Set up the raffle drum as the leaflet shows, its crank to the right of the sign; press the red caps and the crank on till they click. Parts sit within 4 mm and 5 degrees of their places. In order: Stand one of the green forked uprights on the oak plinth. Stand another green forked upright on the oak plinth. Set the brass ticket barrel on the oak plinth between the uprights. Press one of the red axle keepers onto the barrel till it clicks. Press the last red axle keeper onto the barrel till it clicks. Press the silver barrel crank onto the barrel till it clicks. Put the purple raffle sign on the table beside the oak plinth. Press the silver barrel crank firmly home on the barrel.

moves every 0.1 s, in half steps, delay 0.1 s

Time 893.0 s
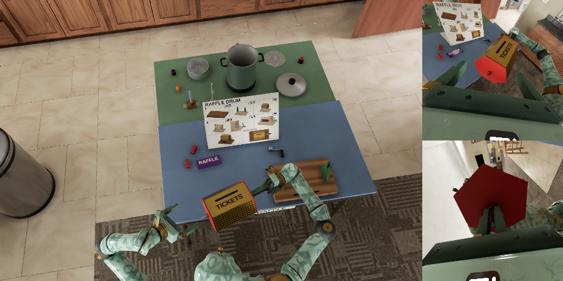C562 R527867378412500453500600500010e604868338 L461833345566548558571486431110e374858319

R502494499496500508500 B507495495
B508493494
B509492494
B511491492
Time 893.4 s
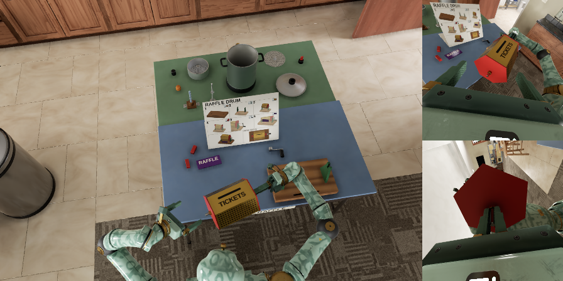C562 R531867381411499454499600499010e608868339 L464833349566548557570486430110e377858325

B513490491
B515488490
B516487489
B517486488
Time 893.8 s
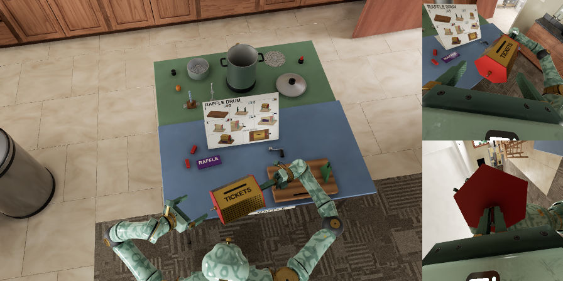C562 R539867386410499457499600500010e615868343 L471833356568548555568486428110e384858335

B517485487
B519484487
B520484486
B521483485
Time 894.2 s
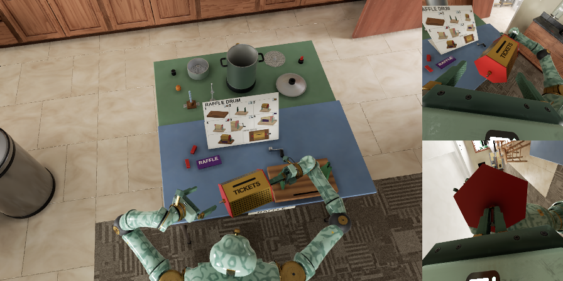C562 R552867393408499460499600500010e624868346 L482833366570548552565486425110e393858348

B522482485
B522482485
B523481484
B523481483
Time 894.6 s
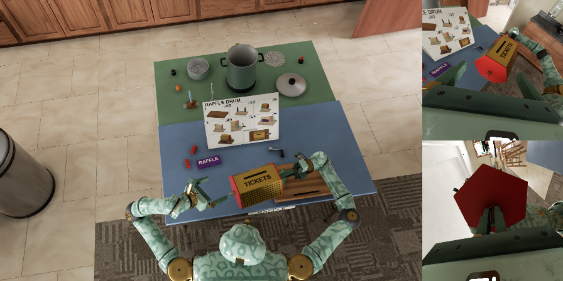C562 R565867401406499465499600500010e635868351 L494833377573548549561486422110e405858363

B524480483
B524480483
B524480483
B523481483
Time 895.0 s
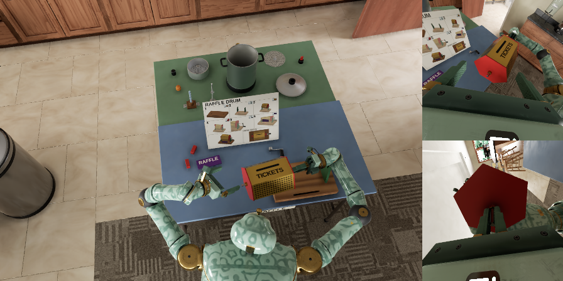C562 R580867408405499470499600500010e648868354 L509833388575548545557486419110e418858378

B523481484
B523481484
B523481484
B523481484
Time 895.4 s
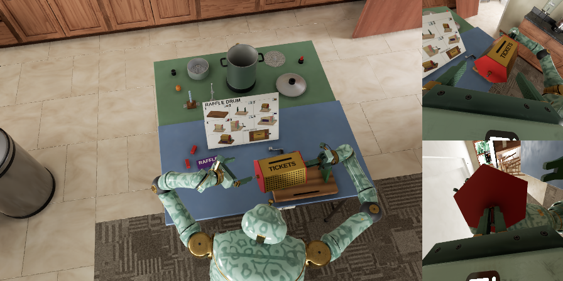C562 R595867415403499474499600500010e660868357 L523833398577548542554486417110e432858392

B522482484
B521483485
B520483486
B519484487
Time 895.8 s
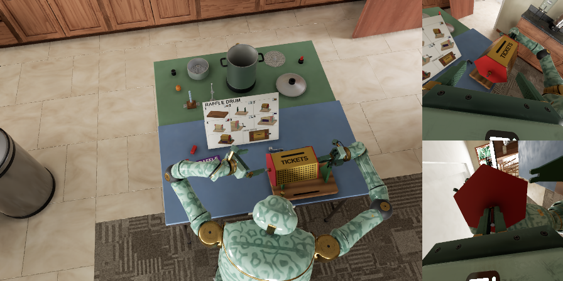C562 R609867420402499479499600500010e671868360 L536833406579548538550486414110e445858405

B518485487
B517486488
B516487489
B515488490
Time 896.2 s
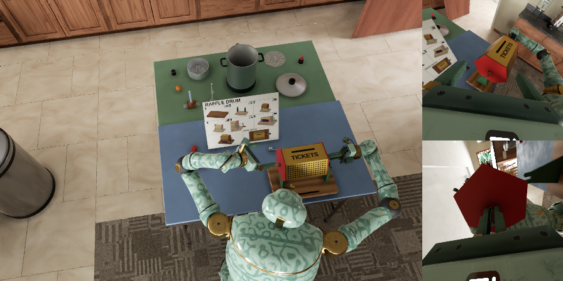C562 R621867424402499482499600500010e681868361 L547833413580548535547486413110e456858414

B513489490
B512490492
B510492493
B509493494
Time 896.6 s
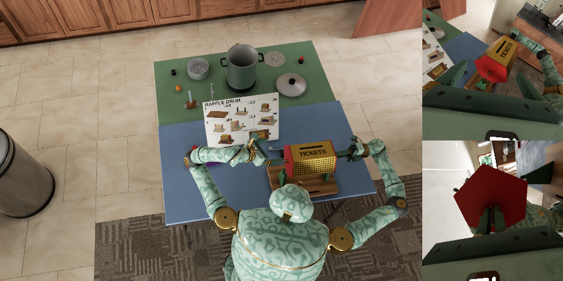C562 R628867426401499484499600500010e687868362 L554833416581548533545486412110e464858421

R498494497500500507500 B507494495
B505496496
B503497497
hold
